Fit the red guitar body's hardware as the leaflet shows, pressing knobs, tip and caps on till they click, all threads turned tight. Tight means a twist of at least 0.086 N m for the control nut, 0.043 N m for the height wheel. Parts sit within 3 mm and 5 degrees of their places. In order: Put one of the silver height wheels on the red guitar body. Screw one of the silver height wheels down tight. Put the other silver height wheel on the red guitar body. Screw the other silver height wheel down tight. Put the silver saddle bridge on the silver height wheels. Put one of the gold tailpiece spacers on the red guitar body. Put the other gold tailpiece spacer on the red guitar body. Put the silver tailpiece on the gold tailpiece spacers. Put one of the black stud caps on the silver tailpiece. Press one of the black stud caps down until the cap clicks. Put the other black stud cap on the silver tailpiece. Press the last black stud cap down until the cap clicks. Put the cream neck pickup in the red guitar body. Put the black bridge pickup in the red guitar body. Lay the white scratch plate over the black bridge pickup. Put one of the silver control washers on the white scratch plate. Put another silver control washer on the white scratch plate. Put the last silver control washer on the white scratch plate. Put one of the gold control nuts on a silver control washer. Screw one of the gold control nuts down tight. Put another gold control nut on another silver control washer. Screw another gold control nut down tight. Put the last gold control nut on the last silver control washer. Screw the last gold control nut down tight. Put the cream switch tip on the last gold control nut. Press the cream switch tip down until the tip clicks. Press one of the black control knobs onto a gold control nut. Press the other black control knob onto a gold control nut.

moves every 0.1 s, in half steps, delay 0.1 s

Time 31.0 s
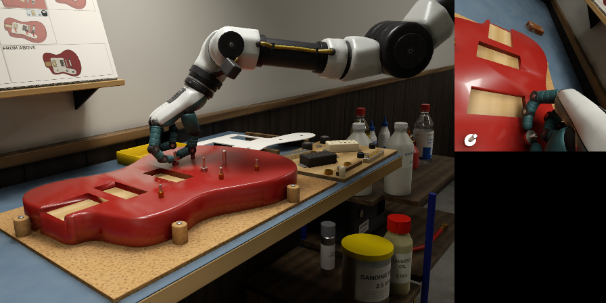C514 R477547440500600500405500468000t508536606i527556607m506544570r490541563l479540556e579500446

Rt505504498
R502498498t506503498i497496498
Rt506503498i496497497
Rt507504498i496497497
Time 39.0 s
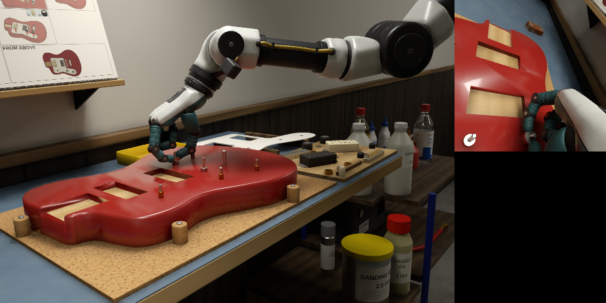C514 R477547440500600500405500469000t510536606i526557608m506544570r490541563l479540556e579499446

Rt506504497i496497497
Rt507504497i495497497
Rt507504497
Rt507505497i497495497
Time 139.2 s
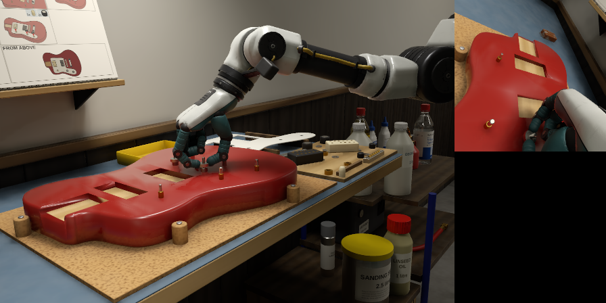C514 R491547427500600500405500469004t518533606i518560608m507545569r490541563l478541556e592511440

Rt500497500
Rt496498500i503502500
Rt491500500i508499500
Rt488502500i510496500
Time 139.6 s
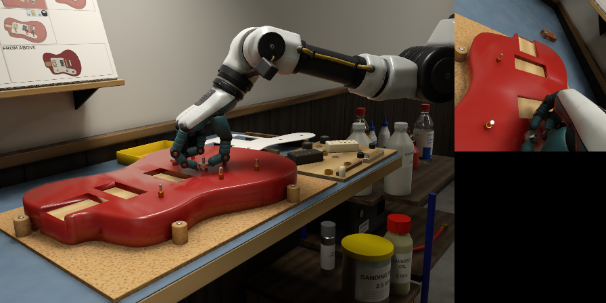C514 R491547427500600500405500469010t516530606i520564608m507545569r490541563l478541556e592511440

Rt491503500i507495500
Rt497505499i502495499
Rt501506499i497493498
Rt504508498i495492497
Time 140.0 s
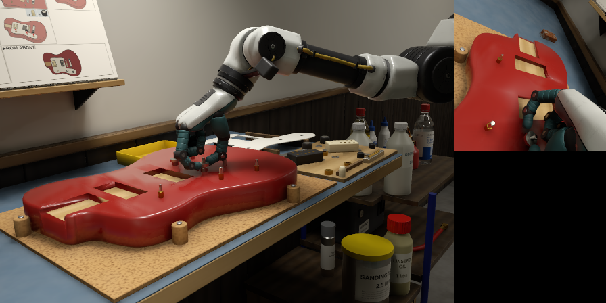C514 R491547427500600500405500469004t507533606i529559608m507545569r490541563l478541556e592511439

Rt505506499i496495498
Rt505504499
hold
Rt506503498i497497497
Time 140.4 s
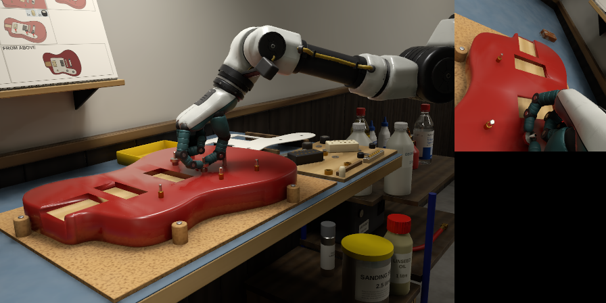C514 R491547427500600500405500469000t510535606i525557608m507545569r490541563l478541556e592511440

Rt506504497i496497497
Rt507504497i496497497
Rt507504498i496496498
Rt506504498
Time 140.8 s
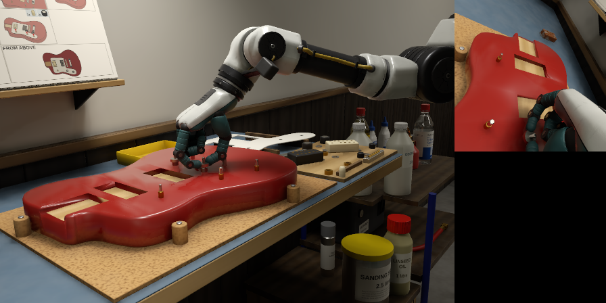C514 R491547427500600500405500469003t514534606i521559608m507545569r490541563l478541556e592511440

Rt505505498
Rt502498500i499501500
Rt502497499i499504499
Rt501497499i499505499
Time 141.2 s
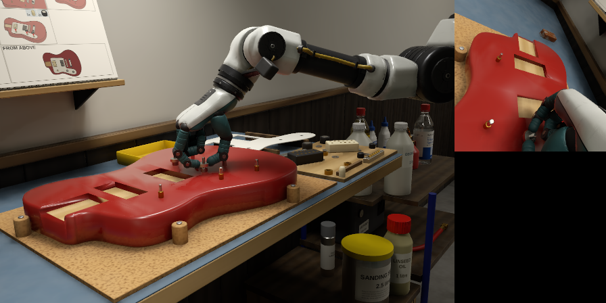C514 R491547427500600500405500469005t518533607i518560608m507545569r490541563l478541556e592511440

Rt498498500i501503500
R502498498t493500500i506500500
Rt489502500i510497500
Rt489503500i509496500
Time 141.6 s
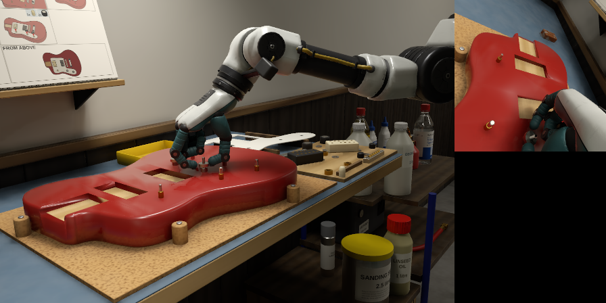C514 R491547427500600500405500469009t514530606i522564608m507545569r490541563l478541556e592511440

Rt495504500i505495500
Rt500505500i500494499
Rt503507499i496492498
Rt505507499i495494498
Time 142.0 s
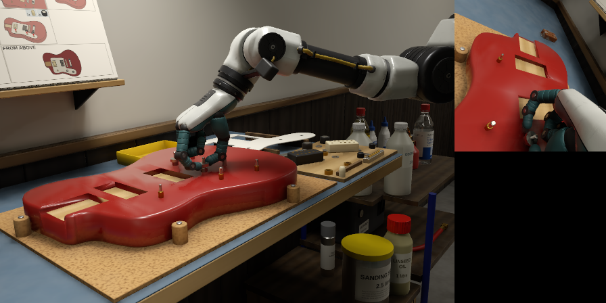C514 R491547427500600500405500469003t508533606i529558608m507545569r490541563l478541556e592511439

hold
Rt505504498
Rt505504497i497497497
Rt506504497i496497497
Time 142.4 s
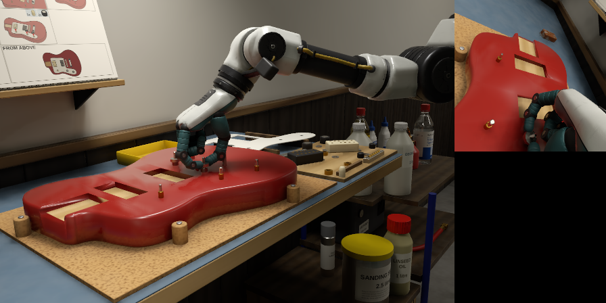C514 R491547427500600500405500469001t510535607i525556608m507545569r490541563l478541556e592511440

Rt507505497
Rt507504497i496496498
Rt506505497
Rt505505497i498495498
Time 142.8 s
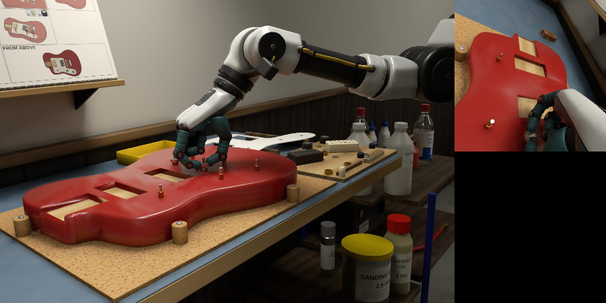C514 R491547427500600500405500469003t516534607i520559608m507545569r490541563l478541556e592511440

Rt503499500i499500500
Rt502498500i499503500
Rt501497499i499505499
Rt499498499i500504499
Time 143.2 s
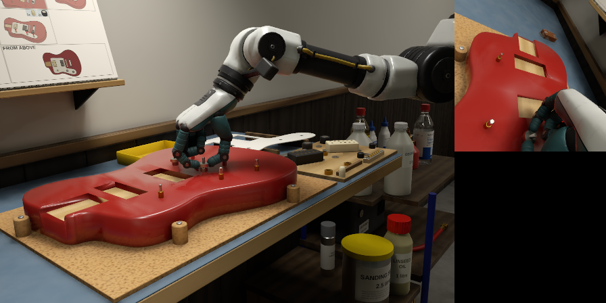C514 R491547427500600500405500469006t519532607i518561608m507545569r490541563l478541556e592511440

Rt495499500i505502500
Rt490501500i509498500
Rt488502500i510496500
Rt492503500i506495500
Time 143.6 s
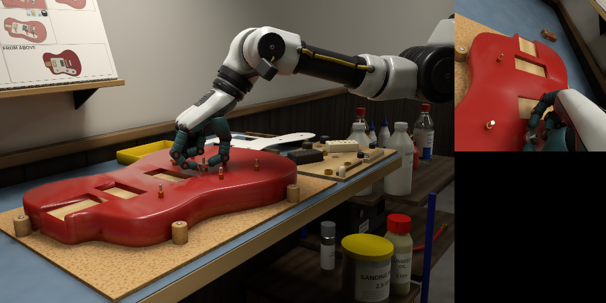C514 R491547427500600500405500469010t514530607i523564608m507545569r490541563l478541556e592511440

Rt498505499i501494499
Rt502507498i497493498
Rt504508498i495493498
Rt505506499
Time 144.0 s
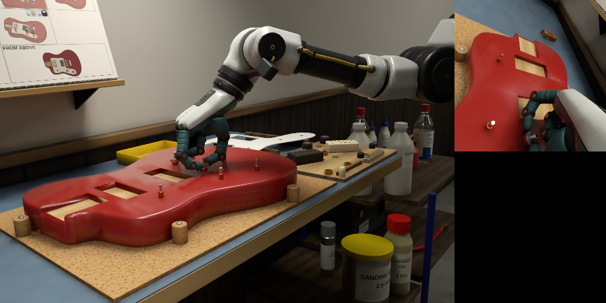C514 R491547427500600500405500469000t508535606i527556607m507545569r490541563l478541556e592511440

hold
Rt505504498i497497498
Rt506504497
Rt507504497i496497497
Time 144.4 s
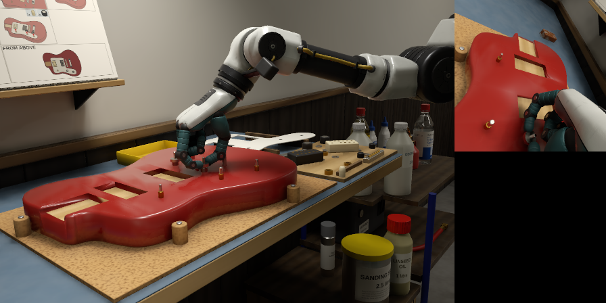C514 R491547427500600500405500469001t510535607i525557608m507545569r490541563l478541556e592511440

Rt507504497i496497497
Rt507504497i496496497
Ri498495498
Rt504505498
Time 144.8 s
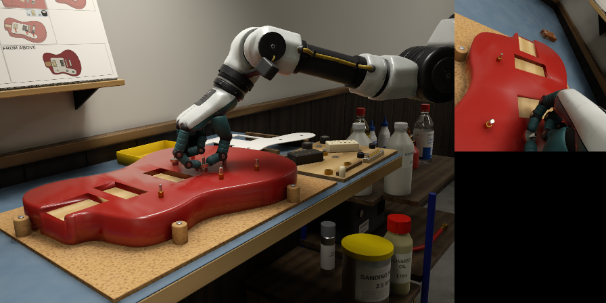C514 R491547427500600500405500469003t517534606i519560608m507545569r490541563l478541556e592511440

Rt502498500i499501500
Rt502497500i499504500
Rt501497500i499505500
Rt497498500i503503500
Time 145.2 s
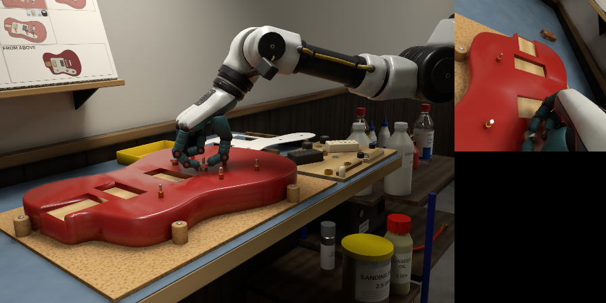C514 R491547427500600500405500469006t519532606i518561608m507545569r490541563l478541556e592511440

Rt491500500i507500500
Rt488502500i510497500
Rt489503500i508496500
Rt496504499i504495499
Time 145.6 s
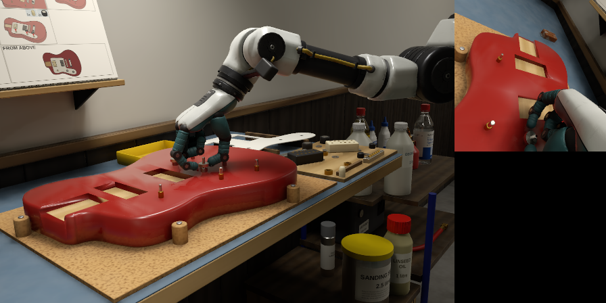C514 R491547427500600500405500469008t509531607i527562608m507545569r490541563l478541556e592511439

Rt501506499i498493498
Rt504508498i495492497
Rt505506499
hold
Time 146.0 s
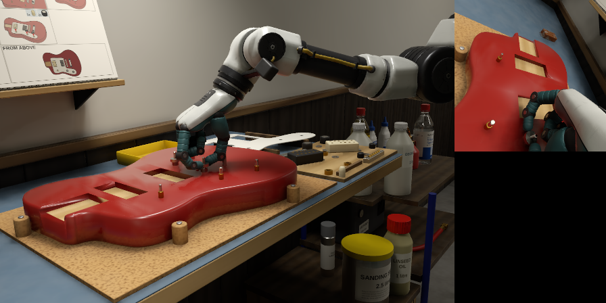C514 R491547427500600500405500469000t509535606i526556607m507545569r490541563l478541556e592511440

Rt505504498i497496498
Rt505504498i496497498
Rt506504498i496497498
Rt507504498i496497498
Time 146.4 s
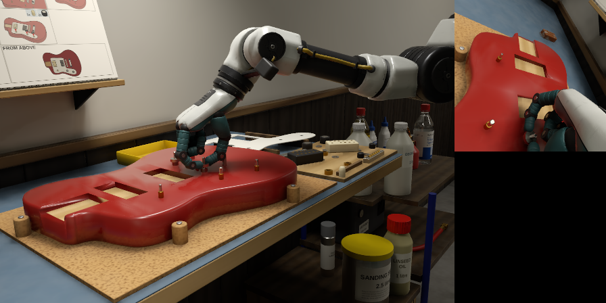C514 R491547427500600500405500469002t511534607i524557608m507545569r490541563l478541556e592511440

Rt507505497i496496498
Rt506505497
Rt505505497
Rt502499500i499501500
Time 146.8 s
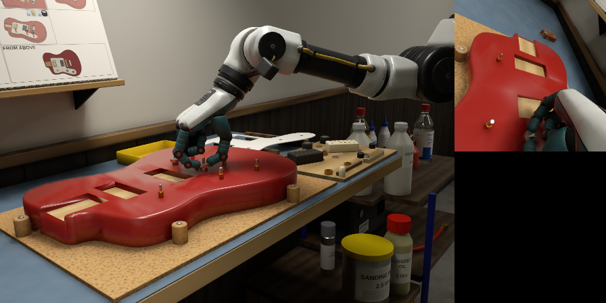C514 R491547427500600500405500469004t517533607i518559608m507545569r490541563l478541556e592511440

Rt502498499i500503499
Rt501497499i499505499
Rt499498499i501504499
Rt494499500i505501500
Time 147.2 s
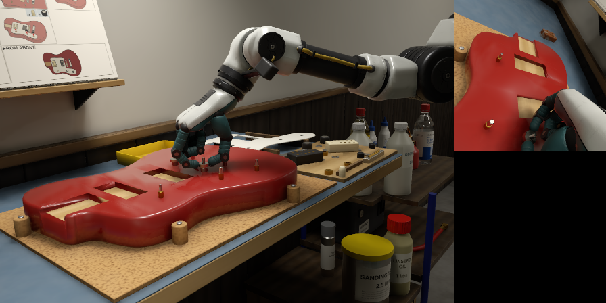C514 R491547427500600500405500469009t519530606i518563607m507545569r490541563l478541556e592511440

Rt490501500i510498500
Rt489503500i510496500
Rt493504500i506495500
Rt499505499i500494499
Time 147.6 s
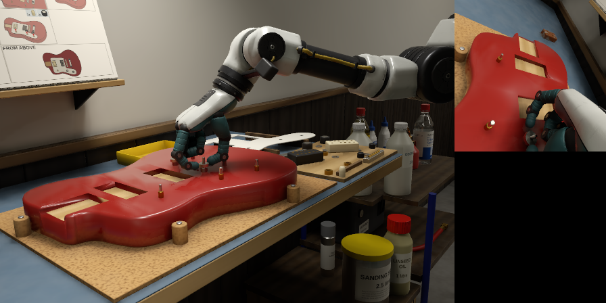C514 R491547427500600500405500469006t509532606i529561607m507545569r490541563l478541556e592511439

Rt503507499i496492498
Rt504508498i495493498
Rt504505499
Rt505504498
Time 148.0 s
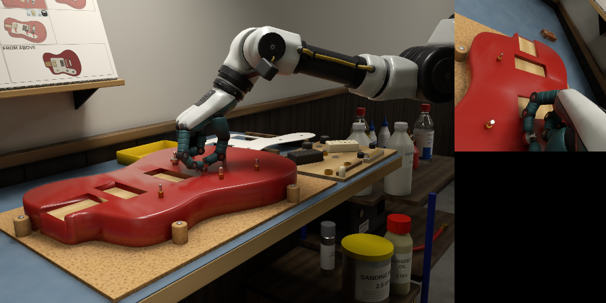C514 R491547427500600500405500469000t509535606i527556607m507545569r490541563l478541556e592511440

Ri496497498
Rt506504498
Rt507504498i496497497
Rt507504498i496496497
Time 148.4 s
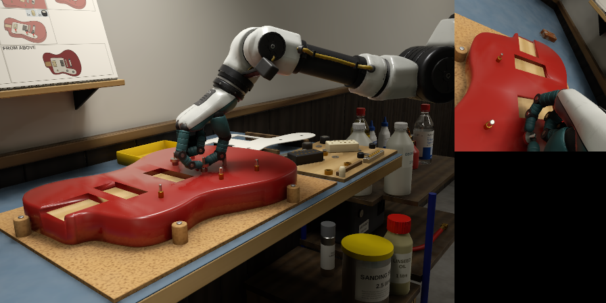C514 R491547427500600500405500469001t511535606i524557608m507545569r490541563l478541556e592511440

Rt506504497
Rt506505497i498495497
hold
Rt502498500i499502500
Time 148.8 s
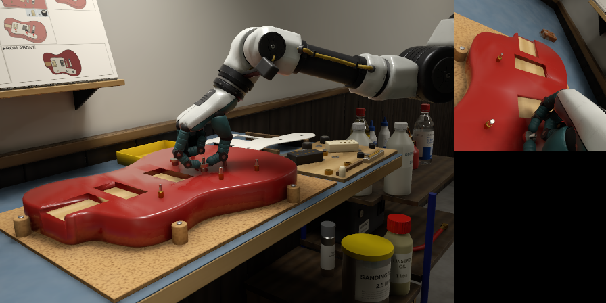C514 R491547427500600500405500469004t518534606i519559608m507545569r490541563l478541556e592511440

Rt501497500i499505500
Rt500497500
Rt496498500i503503500
Rt491500500i508499500
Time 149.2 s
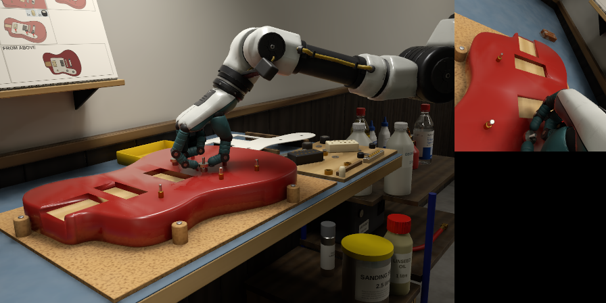C514 R491547427500600500405500469009t518530606i518564608m507545569r490541563l478541556e592511440

Rt489502500i511496500
Rt491503500i508495500
Rt497505500i503495499
Rt501507499i497493498
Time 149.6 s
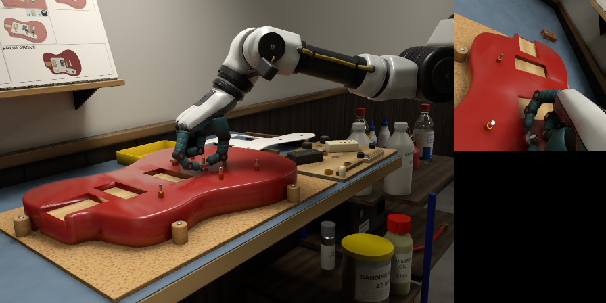C514 R491547427500600500405500469005t508532607i529560608m507545569r490541563l478541556e592511439

Rt504508498i495492497
Rt505506498
Ri497496498
Rt505504498i496497498
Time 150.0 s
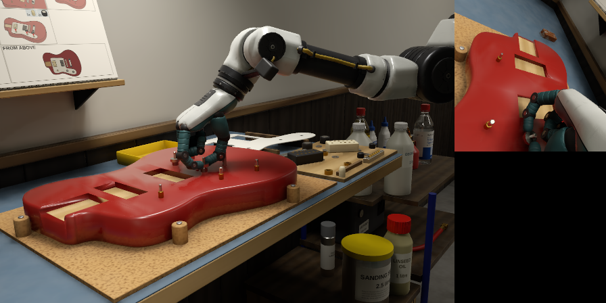C514 R491547427500600500405500469000t509536607i527556607m507545569r490541563l478541556e592511440

Rt506504498
Rt507504498i496497498
Rt507504497i496497497
Rt507504497i496496497
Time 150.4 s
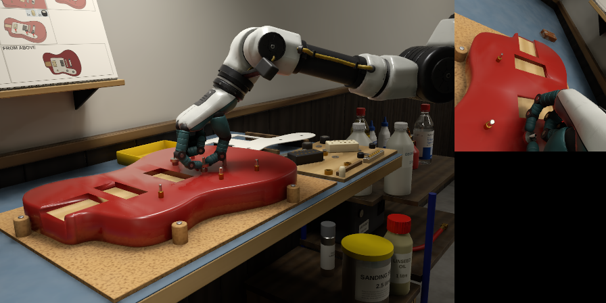C514 R491547427500600500405500469002t513534607i523558608m507545569r490541563l478541556e592511440

Rt506505497
hold
Rt502498500i499501500
Rt501497500i499504500
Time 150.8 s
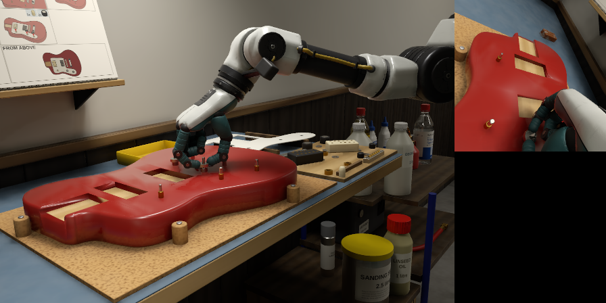C514 R491547427500600500405500469004t518533606i518559608m507545569r490541563l478541556e592511440

Rt501497500i499505500
Rt498498500i502503500
Rt493500500i506500500
Rt489502500i510497500
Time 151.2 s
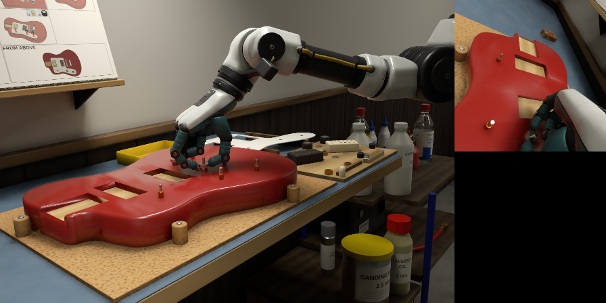C514 R491547427500600500405500469010t517530606i519564608m507545569r490541563l478541556e592511440

Rt489503500i509496500
Rt494504499i504495499
Rt500506499i499494498
Rt504507498i496492497
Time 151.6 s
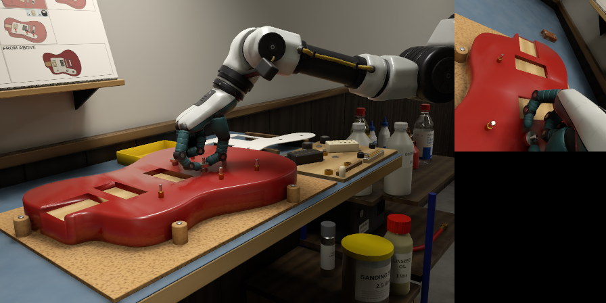C514 R491547427500600500405500469004t507533606i528559608m507545569r490541563l478541556e592511439

Rt505506499i496494498
Rt505505499
hold
Rt505504498i496496498
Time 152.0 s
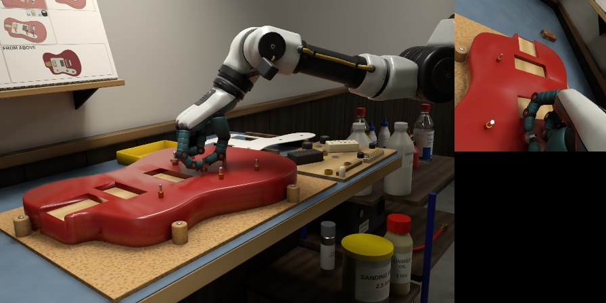C514 R491547427500600500405500469001t510535607i526557608m507545569r490541563l478541556e592511440

Rt506504497
Rt506504497i495496497
Rt507504497i496496497
Ri496496497
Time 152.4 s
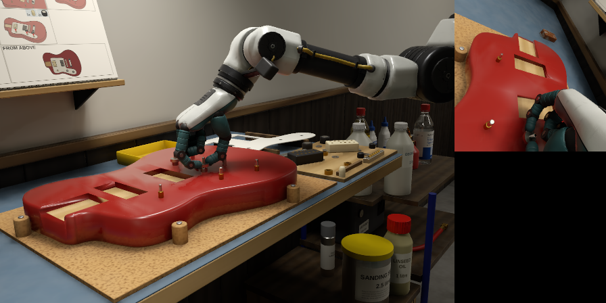C514 R491547427500600500405500469003t513534607i522558608m507545569r490541563l478541556e592511440

Rt505505497
Rt503499500i499500500
Rt502498500i500503500
Rt502497500i500505500
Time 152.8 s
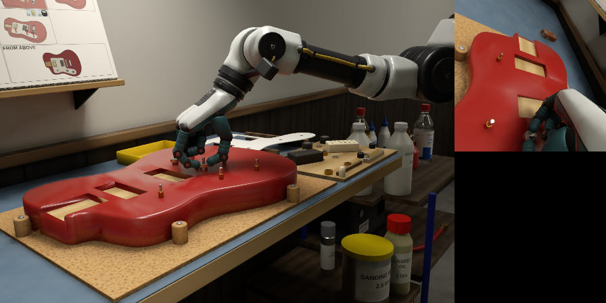C514 R491547427500600500405500469005t518533607i518560608m507545569r490541563l478541556e592511440

Rt499497499
Rt495499500i504502500
Rt490501500i509498500
Rt488502500i510496499
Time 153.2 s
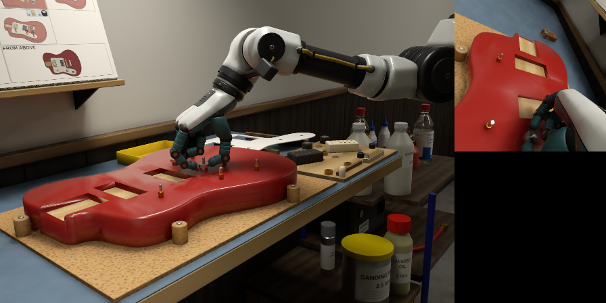C514 R491547427500600500405500469010t516530606i521565608m507545569r490541563l478541556e592511440

Rt492503500i507495499
Rt498505500i501494499
Rt502507499i497493499
Rt504508498i495492498
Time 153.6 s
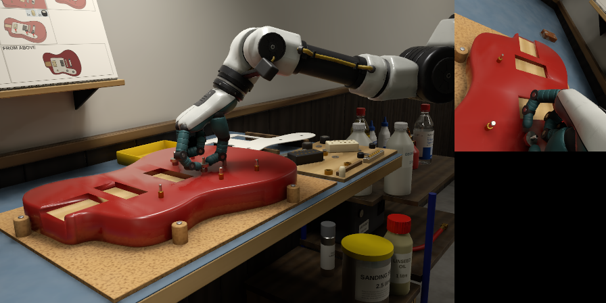C514 R491547427500600500405500469003t507534607i528558607m507545569r490541563l478541556e592511440

Rt505506498i496495498
Rt505504498
Ri496497498
Rt506504498
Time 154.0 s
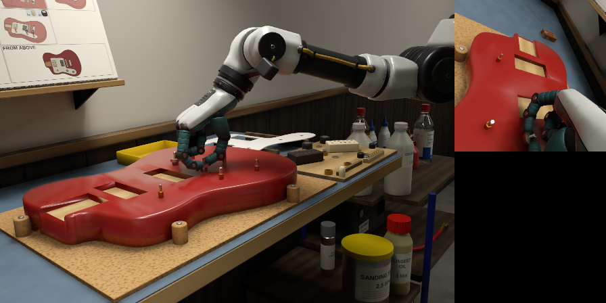C514 R491547427500600500405500469000t510535606i526556608m507545569r490541563l478541556e592511440

Rt507504498i496497498
Rt507504497i496497497
Rt507504497
Rt506505497i498495497
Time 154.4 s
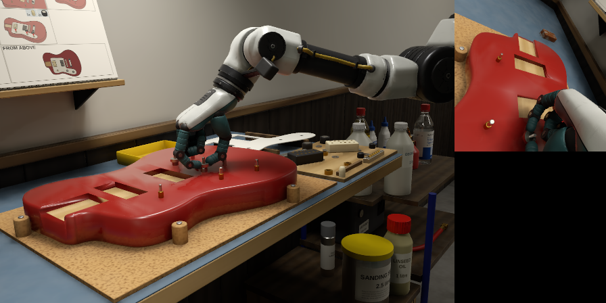C514 R491547427500600500405500469003t515534607i520559608m507545569r490541563l478541556e592511440

hold
Rt502498500i499501500
Rt502497500i499504500
Rt501497500i499505500
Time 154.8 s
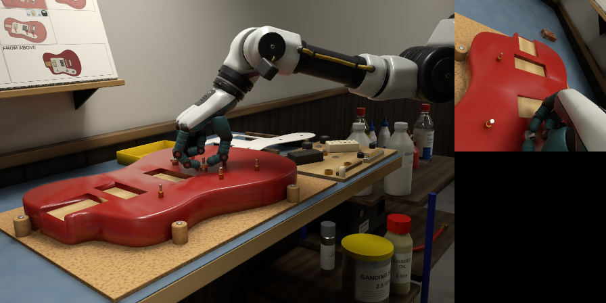C514 R491547427500600500405500469005t518532606i518560608m507545569r490541563l478541556e592511440

Rt497498500i502503500
Rt492500500i508500500
Rt488502500i510497500
Rt490503500i509496500
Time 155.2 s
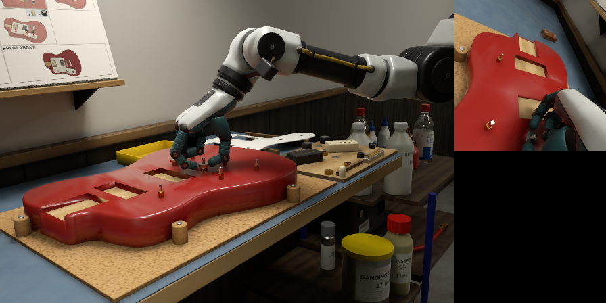C514 R491547427500600500405500469009t514530607i523564608m507545569r490541563l478541556e592511440

Rt495504499i503495499
Rt500506499i498493498
Rt504508498i495492497
Rt505506499
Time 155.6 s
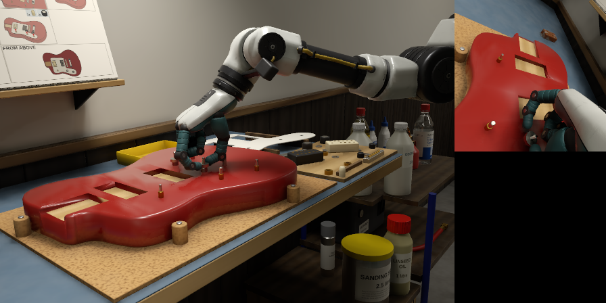C514 R491547427500600500405500469001t508535606i527556607m507545569r490541563l478541556e592511440

Rt505505499
Rt505504498i497496498
Rt506504498i496496498
Ri495496497
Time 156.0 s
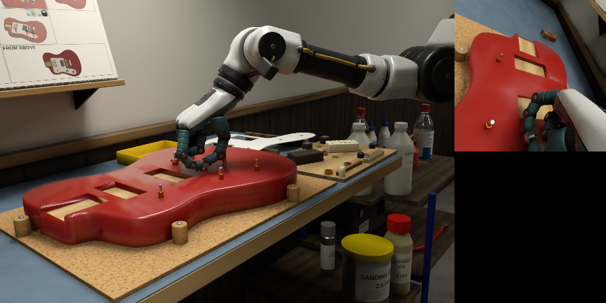C514 R491547427500600500405500469001t510535607i526557608m507545569r490541563l478541556e592511440

Rt507504498
Ri496496497
Rt506504497
Rt506505497
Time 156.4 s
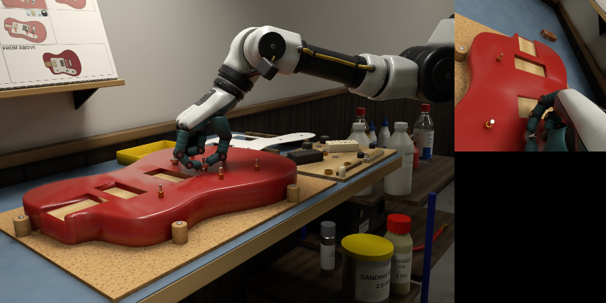C514 R491547427500600500405500469003t515534607i520559608m507545569r490541563l478541556e592511440

Rt503498500i499500500
Ri499503500
Rt501497500i499505500
Rt499498499i501504499
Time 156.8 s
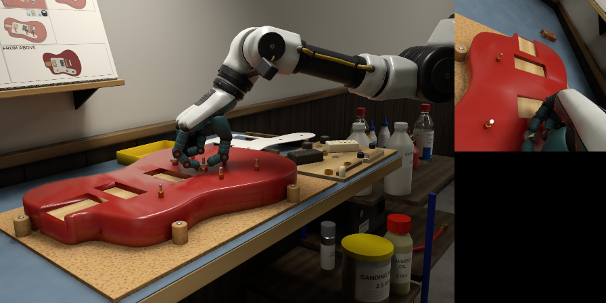C514 R491547427500600500405500469007t518532607i518561608m507545569r490541563l478541556e592511440

Rt494499499i505501499
Rt490501500i510498500
Rt489502500i510496500
Rt493503500i506495500
